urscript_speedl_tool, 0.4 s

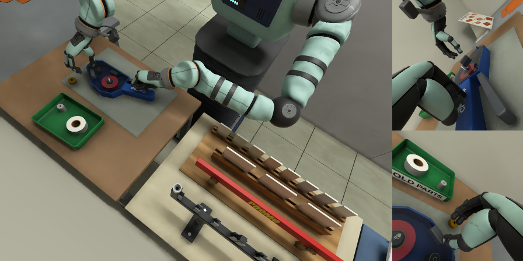R -282 557 476, 1 100 -2, -82 0 -58, 28, tips 12 19 104, 19 60 106, 5 60 105. L -112 592 437, -43 90 2, 90 43 -5, 0, tips 18 -37 68, 14 -43 105, 5 -37 63. Base. Camera 1483, 12 89 44, 99 -14 0

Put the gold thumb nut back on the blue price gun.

speedl(in_tool([-0.021, 0.046, 0.004, 0.02, -0.03, -0.65]), a=5) # right
rq_move(154) # right
set_thumb([0.000, -0.002, 0.000]) # right
set_index([0.000, 0.000, 0.000]) # right
set_middle([0.000, 0.000, 0.000]) # right
speedl(in_tool([0.000, 0.000, 0.000, 0.00, 0.00, 0.00]), a=5) # left
rq_move(255) # left
set_thumb([0.000, 0.000, 0.000]) # left
set_index([0.000, 0.000, 0.000]) # left
set_middle([0.000, 0.000, 0.000]) # left
set_base([0.000, 0.000, 0.000])
